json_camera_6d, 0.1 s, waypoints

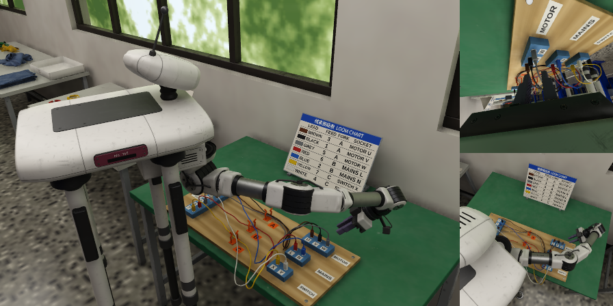R 401 273 1449, -63 55 54, -29 48 -83, 21. Base. Camera 1080, -5 -88 -48
{"arm": {"position": [0.401, 0.273, 1.449], "rotation": [0.716, 0.683, 0.143, -0.289, 0.477, -0.830], "gripper": 0.021}, "base": [0.000, 0.000, 0.000]}

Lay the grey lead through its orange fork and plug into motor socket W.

{"arm": {"position": [0.400, 0.226, 1.423], "rotation": [0.717, 0.683, 0.143, -0.288, 0.475, -0.831], "gripper": 0.061}, "base": [0.000, 0.000, 0.000]}
